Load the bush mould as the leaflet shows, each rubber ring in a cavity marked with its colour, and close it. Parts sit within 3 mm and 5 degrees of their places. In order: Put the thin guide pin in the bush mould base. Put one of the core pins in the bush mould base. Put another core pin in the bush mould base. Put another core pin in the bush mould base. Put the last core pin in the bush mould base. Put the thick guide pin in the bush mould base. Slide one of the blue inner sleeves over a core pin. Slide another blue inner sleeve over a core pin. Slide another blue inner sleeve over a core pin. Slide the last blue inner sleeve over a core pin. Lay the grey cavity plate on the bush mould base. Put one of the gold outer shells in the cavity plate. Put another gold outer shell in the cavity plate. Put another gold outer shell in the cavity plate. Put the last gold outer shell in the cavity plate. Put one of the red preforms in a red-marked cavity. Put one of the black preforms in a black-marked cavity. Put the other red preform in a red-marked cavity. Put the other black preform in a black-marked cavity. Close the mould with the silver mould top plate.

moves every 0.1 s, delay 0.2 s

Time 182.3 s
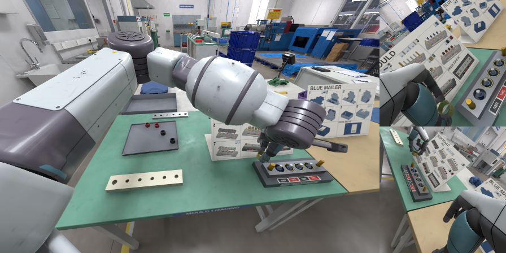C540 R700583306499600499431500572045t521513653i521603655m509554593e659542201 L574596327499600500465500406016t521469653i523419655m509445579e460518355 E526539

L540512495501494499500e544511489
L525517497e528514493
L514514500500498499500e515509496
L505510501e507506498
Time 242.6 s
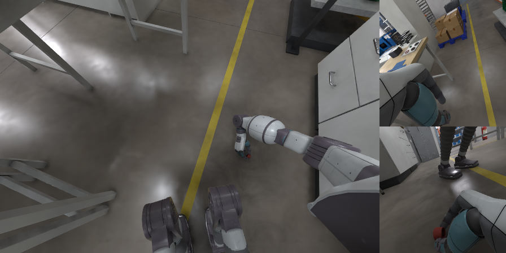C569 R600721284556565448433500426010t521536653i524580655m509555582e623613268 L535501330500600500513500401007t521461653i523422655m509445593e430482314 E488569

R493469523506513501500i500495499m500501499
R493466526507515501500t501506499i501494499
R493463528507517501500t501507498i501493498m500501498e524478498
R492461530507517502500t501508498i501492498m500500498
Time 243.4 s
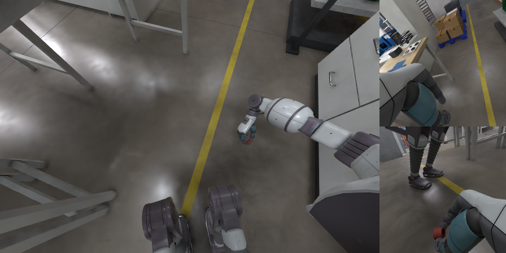C569 R593695304533576444410509458010t522537653i523578655m509556579e640599266 L535501330500600500513500401007t521461653i523422655m509445593e430482314 E488569

R491460531507516502500t502511498
R491460532507516501500
R490460532507515501500e513481501
R490460532507515502500e512481502
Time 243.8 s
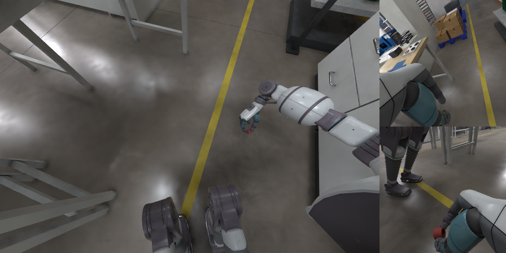C569 R589681316521581446403511478009t522537653i524578654m509556579e647591264 L535501330500600500513500401007t521461653i523422655m509445593e430482314 E488569

R490460532506514502500
R490461532506513501500
R490461532506512501500t502509498i501492498m500500499
R490460531506512501500t501508498i500493498
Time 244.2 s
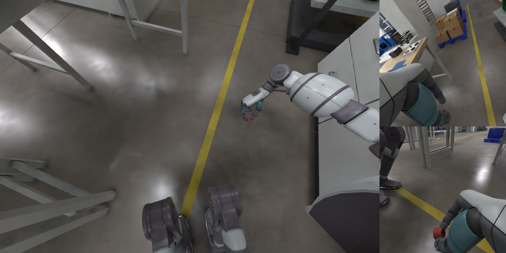C569 R584663331509587451401511501008t522538653i524578654m509556579e652584265 L535501330500600500513500401007t521461653i523422655m509445593e430482314 E488569

R490461531506512501500t501506499i500494499
R489461531505511501500t501508498i501493498
R489461532505511501500t501506498i501494498
R489461532505510501500t501505499i501495499
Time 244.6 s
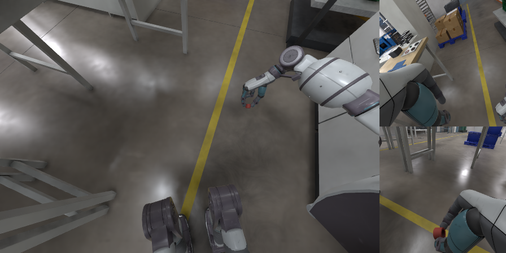C569 R580647344501590457402509519009t522537653i523578655m509556578e654579266 L535501331500600500513500401007t521461653i523422655m509445593e430482314 E488569

R490460532505509501500m500500501e499492513
R489461532504509501500t501505499i500496499m500500502e497493515
R489461532504508501500
R489461532504508501500t501505499m500500502
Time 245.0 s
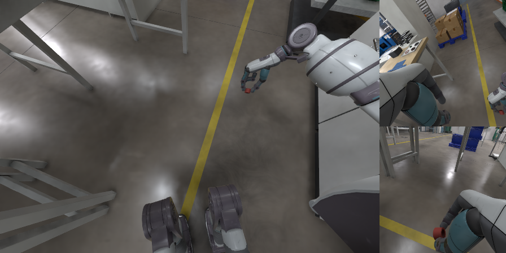C569 R575631357494593463406507532010t522537653i524579655m509556579e653576271 L535501330500600500513500401007t521461653i523422655m509445593e430482314 E488569

R489461532504507501500
R489461532503507501500
R488462532503506501500
R489461532503506500500
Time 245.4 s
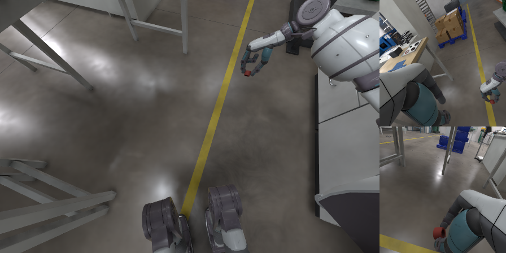C569 R571615370490595469409504542010t522537653i523579655m509555581e650575278 L535501330500600500513500401007t521461653i523422655m509445593e430482314 E488569

R488461532503505500500
R488461532503505500500m500500501
R488462532502504500500
R489462532502503500500
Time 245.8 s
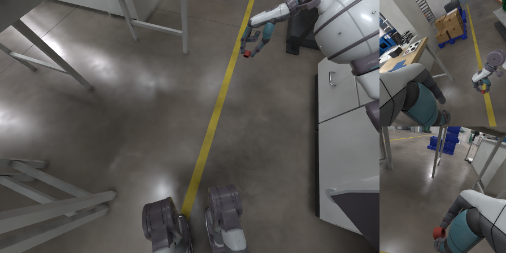C569 R567601382488595473413503549010t522537653i523579655m509555581e645574288 L535501330500600500513500401007t521461653i523422655m509445593e430482314 E488569

R488461532502503501500e480486531
R488461532i501494499
R489463531501502500500
R489465530i501495499m500500499
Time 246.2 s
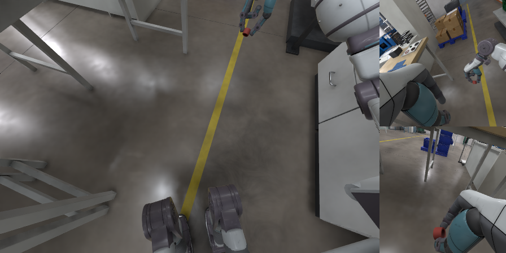C569 R561584397485596476415501553010t522537653i523579655m509555582e636570301 L535501330500600500513500401007t521461653i523422655m509445593e430482314 E488569

R491470526501501500500i501494499
R492475521
R494482515t501507498i501493498
R496487511t500505499i500495499
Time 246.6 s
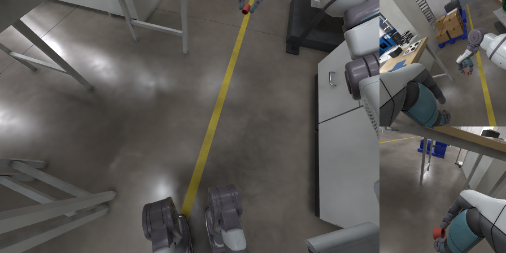C569 R558570408485596476416500555010t522537653i524579655m509555581e627564313 L535501330500600500513500401007t521461653i523422655m509445593e430482314 E488569

R498493506
Rm500500501
Rt501505499
hold
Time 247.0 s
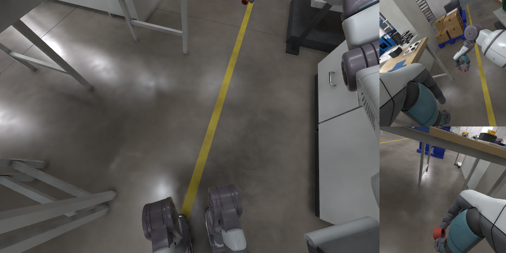C569 R556566412485596477416500555010t522536653i523579655m509555581e622560318 L535501330500600500513500401007t521461653i523422655m509445593e430482314 E488569

hold
R500499500 L500499500
R500497500m500500501e499498500 L500497500e500497499
R500493500e497497500 L500493499e500494499
R500489500t501504499e495494500 L500489499e501490498
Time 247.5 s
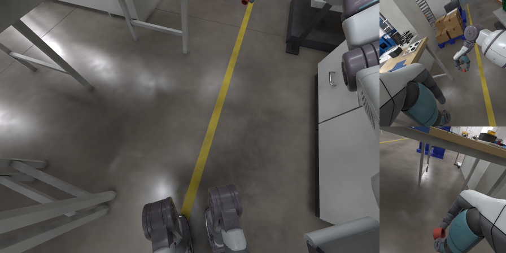C569 R556566412485596477416500555010t522536653i523579655m509555582e622560318 L535501330500600500513500401007t521461653i523422655m509445593e430482314 E488569

R500485500e495491500 L500486499e501488497
R500482500e495487500 L500483499e501485496
R500478499e494484500 L500479499e501483495
R500474499e493480500 L500474499e502480495
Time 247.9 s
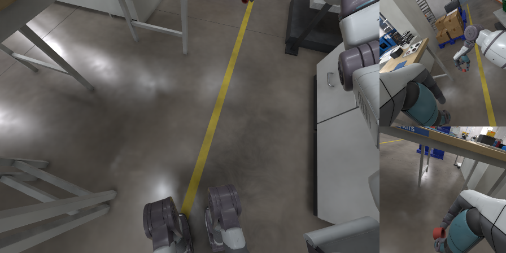C569 R556565413485596477416500555011t522536653i523579655m509555582e621561319 L535500331500600500513500401007t521461653i523422655m509445593e430482314 E488569

R500473500501500499500e493478499 L500473499e502480495
R500475500e494477498 L501476499e502480495
R500477500e495476497 L501477500501500500500e501480495
R500476500e495475497 L500476500e501479494
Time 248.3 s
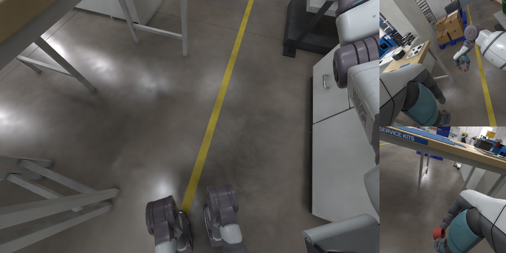C569 R556562415485596478416500555011t522536653i523579655m509555582e617561321 L535498333500600500513500401007t521461653i523422655m509445593e430482314 E488569

R500476500e495475497 L500476500e501480494
R500478499e495476497 L500479499e501482495
R500479500e495476496 L500479500e501482495
R500478500e495475497 L500477500e501480495
